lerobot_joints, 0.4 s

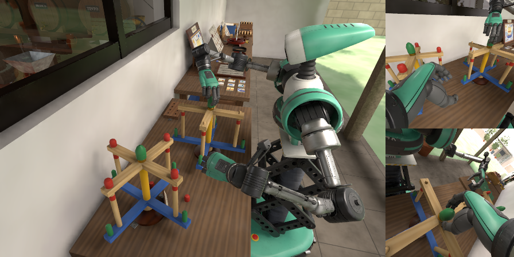R joints 100 18 -71 81 121 -90 -54, 422 58 309, 0 0 -100, -56 83 0, 36, tips 14 21 125, 24 72 125, 7 72 125, -10 40 62, -21 39 57. L joints -26 51 61 110 118 -86 -11, 332 408 250, -1 -64 -76, -94 28 -22, 46, tips 15 -16 124, 21 -78 125, 4 -77 125, -13 -78 121, -28 -80 109. Torso joints 249. Base. Camera 317 978 774, 17 -81 -56, -98 -22 2
{"right_j1.pos": 99.6, "right_j2.pos": 17.5, "right_j3.pos": -70.8, "right_j4.pos": 81.0, "right_j5.pos": 120.9, "right_j6.pos": -89.8, "right_j7.pos": -54.5, "right_grip.pos": 38, "right_thumb_x.pos": 14.5, "right_thumb_y.pos": 21.0, "right_thumb_z.pos": 124.6, "right_index_x.pos": 23.9, "right_index_y.pos": 71.9, "right_index_z.pos": 125.2, "right_middle_x.pos": 6.5, "right_middle_y.pos": 72.3, "right_middle_z.pos": 125.2, "right_ring_x.pos": -9.7, "right_ring_y.pos": 39.6, "right_ring_z.pos": 62.4, "right_little_x.pos": -21.4, "right_little_y.pos": 39.2, "right_little_z.pos": 56.8, "left_j1.pos": -25.6, "left_j2.pos": 50.8, "left_j3.pos": 61.2, "left_j4.pos": 110.3, "left_j5.pos": 118.0, "left_j6.pos": -86.3, "left_j7.pos": -10.6, "left_grip.pos": 48, "left_thumb_x.pos": 14.7, "left_thumb_y.pos": -16.1, "left_thumb_z.pos": 124.3, "left_index_x.pos": 20.5, "left_index_y.pos": -77.5, "left_index_z.pos": 125.5, "left_middle_x.pos": 4.3, "left_middle_y.pos": -77.1, "left_middle_z.pos": 124.9, "left_ring_x.pos": -12.9, "left_ring_y.pos": -77.9, "left_ring_z.pos": 121.4, "left_little_x.pos": -27.8, "left_little_y.pos": -79.7, "left_little_z.pos": 109.2, "t1.pos": 249.2, "forward.pos": 0.0, "left.pos": 0.0, "turn_left.pos": 0.0}

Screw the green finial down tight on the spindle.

{"right_j1.pos": 100.6, "right_j2.pos": 9.2, "right_j3.pos": -71.4, "right_j4.pos": 68.9, "right_j5.pos": 125.0, "right_j6.pos": -103.6, "right_j7.pos": -75.9, "right_grip.pos": 27, "right_thumb_x.pos": 15.2, "right_thumb_y.pos": 29.7, "right_thumb_z.pos": 123.7, "right_index_x.pos": 23.0, "right_index_y.pos": 68.0, "right_index_z.pos": 124.8, "right_middle_x.pos": 6.5, "right_middle_y.pos": 67.7, "right_middle_z.pos": 125.2, "right_ring_x.pos": -9.8, "right_ring_y.pos": 39.8, "right_ring_z.pos": 65.8, "right_little_x.pos": -21.3, "right_little_y.pos": 39.1, "right_little_z.pos": 59.2, "left_j1.pos": -25.6, "left_j2.pos": 50.7, "left_j3.pos": 61.1, "left_j4.pos": 110.4, "left_j5.pos": 117.9, "left_j6.pos": -86.3, "left_j7.pos": -10.7, "left_grip.pos": 48, "left_thumb_x.pos": 14.8, "left_thumb_y.pos": -16.3, "left_thumb_z.pos": 124.3, "left_index_x.pos": 20.5, "left_index_y.pos": -77.6, "left_index_z.pos": 125.4, "left_middle_x.pos": 4.3, "left_middle_y.pos": -77.1, "left_middle_z.pos": 124.8, "left_ring_x.pos": -12.9, "left_ring_y.pos": -77.7, "left_ring_z.pos": 121.4, "left_little_x.pos": -27.8, "left_little_y.pos": -79.9, "left_little_z.pos": 109.1, "t1.pos": 249.9, "forward.pos": -0.1, "left.pos": 0.0, "turn_left.pos": 0.0}
